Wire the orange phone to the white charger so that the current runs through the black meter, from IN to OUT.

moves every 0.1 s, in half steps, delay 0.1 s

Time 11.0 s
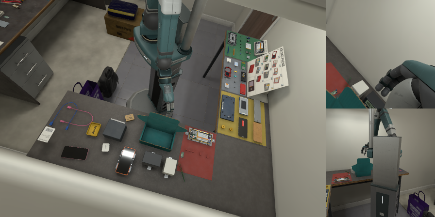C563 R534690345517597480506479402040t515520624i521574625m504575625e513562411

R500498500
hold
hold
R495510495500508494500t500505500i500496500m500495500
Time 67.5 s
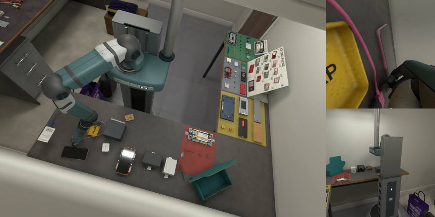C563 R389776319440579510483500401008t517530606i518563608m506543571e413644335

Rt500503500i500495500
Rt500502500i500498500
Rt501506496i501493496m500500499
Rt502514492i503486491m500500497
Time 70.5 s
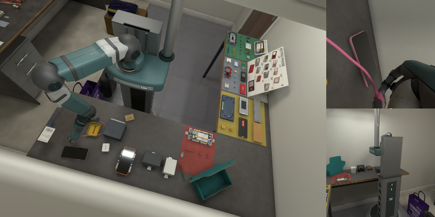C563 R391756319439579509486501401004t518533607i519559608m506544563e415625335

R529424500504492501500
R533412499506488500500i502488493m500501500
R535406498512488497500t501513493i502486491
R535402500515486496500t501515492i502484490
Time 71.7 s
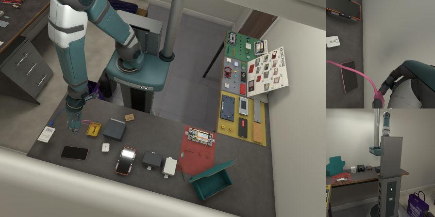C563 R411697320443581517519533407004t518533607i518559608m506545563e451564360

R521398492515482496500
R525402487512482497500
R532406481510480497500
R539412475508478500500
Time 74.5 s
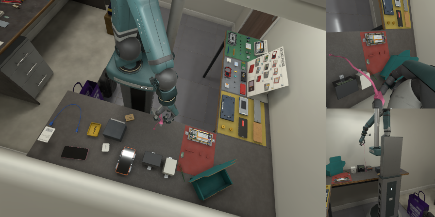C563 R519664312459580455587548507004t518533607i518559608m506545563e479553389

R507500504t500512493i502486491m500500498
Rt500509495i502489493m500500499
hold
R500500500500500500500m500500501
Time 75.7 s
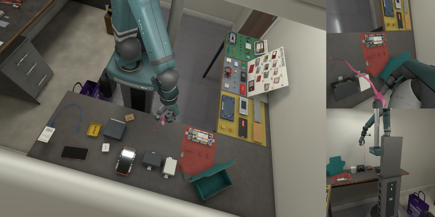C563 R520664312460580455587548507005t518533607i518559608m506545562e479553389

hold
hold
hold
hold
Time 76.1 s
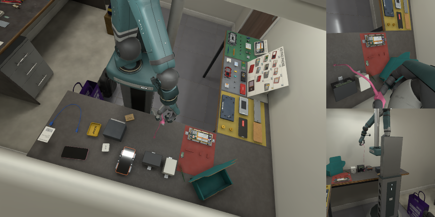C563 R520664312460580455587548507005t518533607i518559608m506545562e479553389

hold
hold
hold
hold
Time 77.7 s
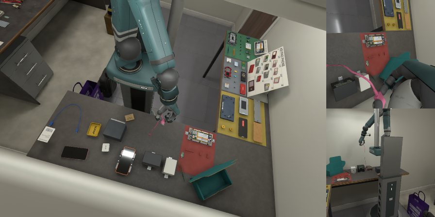C563 R520664312460580455587548507005t518533607i518559608m506545562e479553389

hold
hold
hold
hold
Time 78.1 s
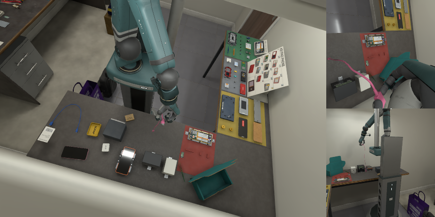C563 R520664312460580455587548507005t518533607i518559608m506545562e479553389

hold
hold
hold
hold
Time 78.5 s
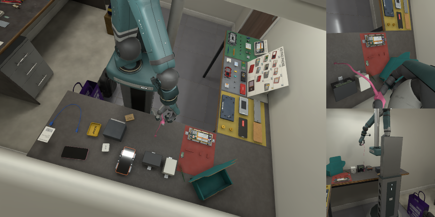C563 R520664312460580455587548507005t518533607i518559608m506545562e479553389

hold
hold
hold
hold
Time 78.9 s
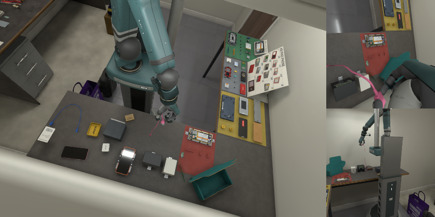C563 R520664312460580455587548507005t518533607i518559608m506545562e479553389

hold
hold
hold
hold
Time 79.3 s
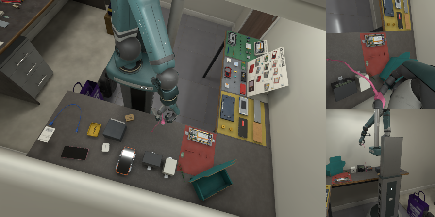C563 R520664312460580455587548507005t518533607i518559608m506545562e479553389

hold
hold
hold
hold
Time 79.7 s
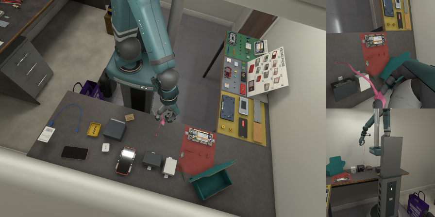C563 R520664312460580455587548507005t518533607i518559608m506545562e479553389

hold
hold
hold
hold
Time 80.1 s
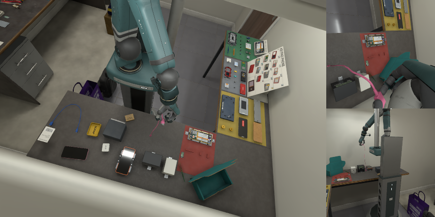C563 R520664312460580455587548507005t518533607i518559608m506545562e479553389

hold
hold
hold
hold
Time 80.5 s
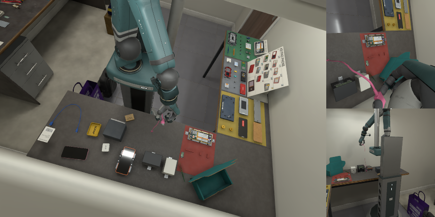C563 R520664312460580455587548507005t518533607i518559608m506545562e479553389

hold
hold
hold
hold
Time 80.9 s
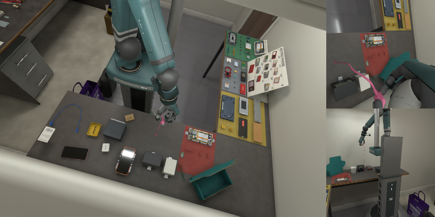C563 R520664312460580455587548507005t518533607i518559608m506545562e479553389

hold
hold
hold
hold
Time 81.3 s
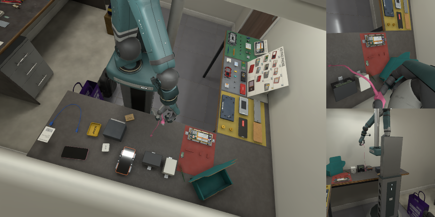C563 R520664312460580455587548507005t518533607i518559608m506545562e479553389

hold
hold
hold
hold
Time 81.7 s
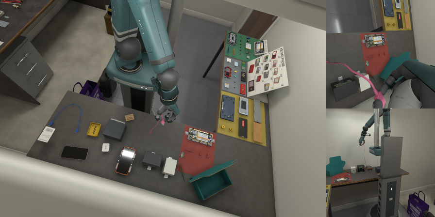C563 R520664312460580455587548507005t518533607i518559608m506545562e479553389

hold
hold
hold
hold
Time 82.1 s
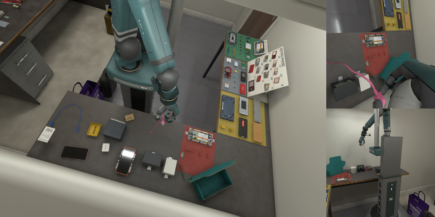C563 R520664312460580455587548507005t518533607i518559608m506545562e479553389

hold
hold
hold
hold
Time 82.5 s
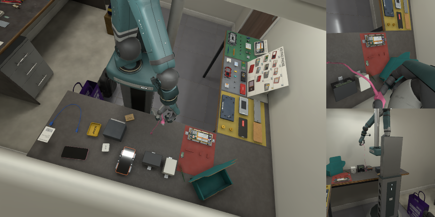C563 R520664312460580455587548507005t518533607i518559608m506545562e479553389

hold
hold
hold
hold
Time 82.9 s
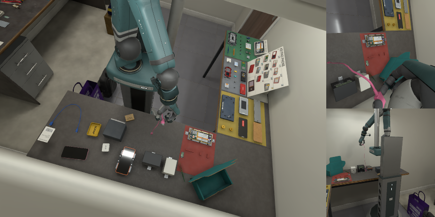C563 R520664312460580455587548507005t518533607i518559608m506545562e479553389

hold
hold
hold
hold
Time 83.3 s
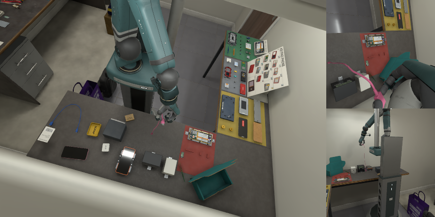C563 R520664312460580455587548507005t518533607i518559608m506545562e479553389

hold
R501508498500502500500
R503516495499502498500
R506528490497502497500
R510540485497502497500
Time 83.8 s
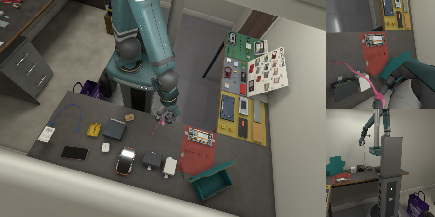C563 R520666312460580455588548506005t518533607i518559608m506545562e480553388

R518554482496502495500
R528562482493502491500
R537566483491502490500t500512494i503486492
R544568488490502488500t501514492i504484490
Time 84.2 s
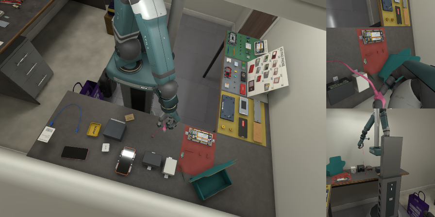C563 R524677308462580453589545503005t518533607i518559608m506545562e487555377

R551568490490500486500t501516491i504483488
R554568491490500486500t502519489i505481486
R553570495492500486500t502521488i505479485
R552572500491500484500t502522487i505478484
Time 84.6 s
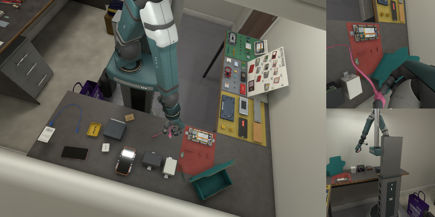C563 R534692305469580448593536500004t517533607i518559608m506545562e498561363

R552572502491500484500
R551572502491500484500
R546574502493502483500
R542576501493502481500
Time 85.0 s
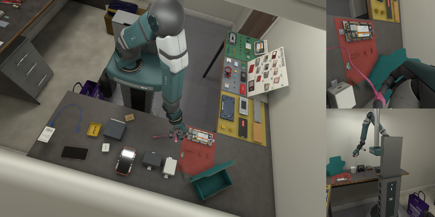C563 R544708304477580444597526497004t517533607i519559608m506545562e512572351

R534578503493504481500
R527580501493504481500
R515578496493506483500
R504574491496510485500
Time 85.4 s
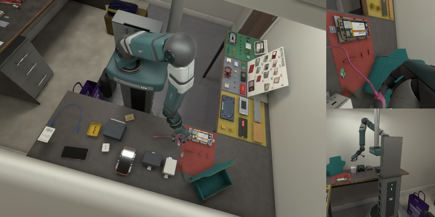C563 R552727303486579440599511492004t517533607i519559608m506545562e527594338

R493566483498512486500
R486560481497512490500t502520488i504480485
R482548480498510492500t502518489i504481487
R481536483498510494500t502516491i503483489
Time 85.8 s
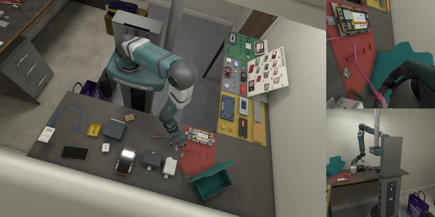C563 R551740300488579440599503485004t517533607i519559608m506545562e529606332

R484522488501508496500t501512494i502487492m500500499
R490514493t501509495i502489493
R495506497500502500500m500500501
Rm500500501
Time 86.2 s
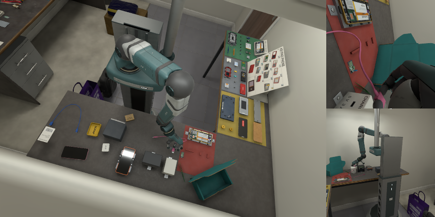C563 R548745297487579441598500479005t517533607i518559608m506545561e528613328

hold
hold
R500500500
hold
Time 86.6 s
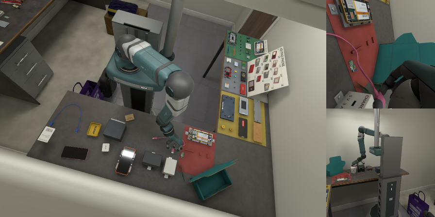C563 R548745297487579441598500479005t517533607i518559608m506545562e528613328

hold
R501506498
R503514495
R506524490502502501500
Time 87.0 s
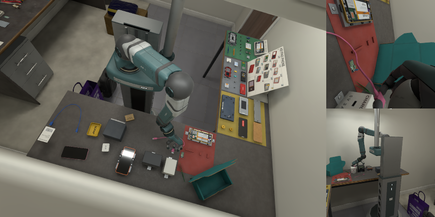C563 R548746297487579441598500479005t517533607i518559608m506545562e528614328

R509534487505502503500
R510540485505502503500
R509538487505502503500
R507528490
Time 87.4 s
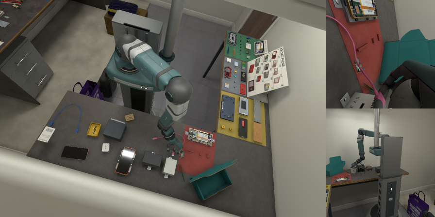C563 R550754294485581443597502478005t517533607i518559608m506545562e529619326

R505518495502500501500
hold
R502502499
hold
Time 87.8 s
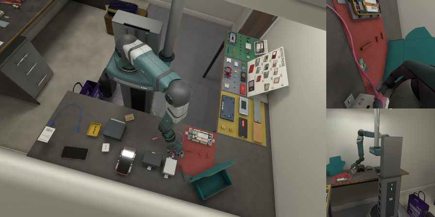C563 R550758293484582445597504478005t517533607i518559608m506545562e529623326

hold
R498506501
R496514501
R494526502500502500500
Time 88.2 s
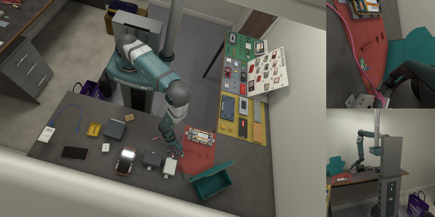C563 R550759293484582445597504477005t517533607i518559608m506545562e530624326

R494534502
R494532500
R495526497500502500500
R498516499
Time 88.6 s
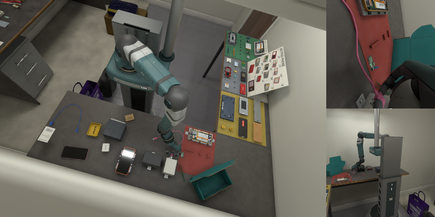C563 R549765293484582445597504477005t517533607i518559608m506545562e530630324

R499506498
hold
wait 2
R499500498
R501502498
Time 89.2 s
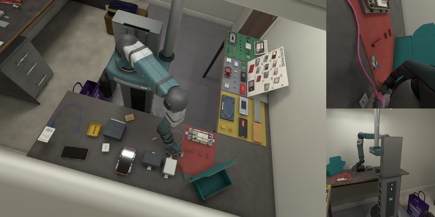C563 R549767292483582445597504476005t517533607i518559608m506545562e529632324

R501502496
R501502496
hold
R501502498
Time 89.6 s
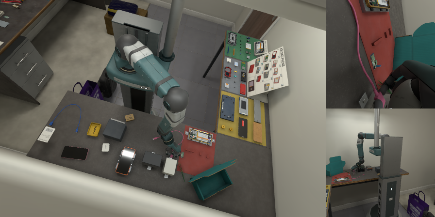C563 R549767291483582445597504476005t517533607i518559608m506545562e529632324

R501500496
hold
R499500498500502500500
R499500498
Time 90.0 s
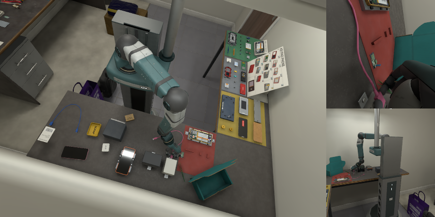C563 R549767291483582445597504476005t517533607i518559608m506545562e529632324

R499500496
R499498496
Rt500511494i502488492
R499496498t501513493i503486491
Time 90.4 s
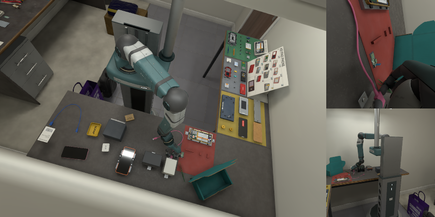C563 R549767290483582445597504475005t518533607i519559608m506545562e529632324

R500496500t501515492i504484490
R500496500t501518490i504482488
Rt502520489i505480486
Rt502522487i505479484
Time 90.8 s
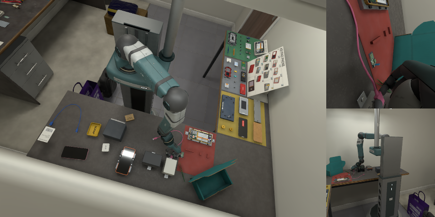C563 R549766290483582445597504475005t518533607i518559608m506545562e529632324

hold
hold
hold
R499498498
R499498496
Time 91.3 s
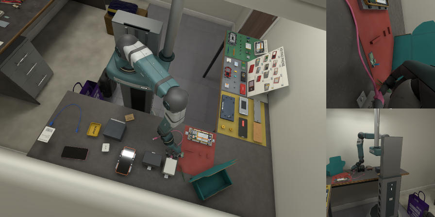C563 R549766290483582445597504475004t518533607i518559608m506545562e529632324

R501498496
R503500495
R502500493
R501498496
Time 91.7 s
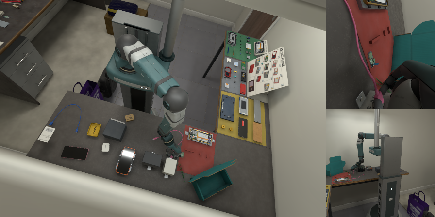C563 R549766290483582445597504475005t519532607i518559608m506545562e529631324

R495498497499502498500
R492498500
R492500500
R495500497
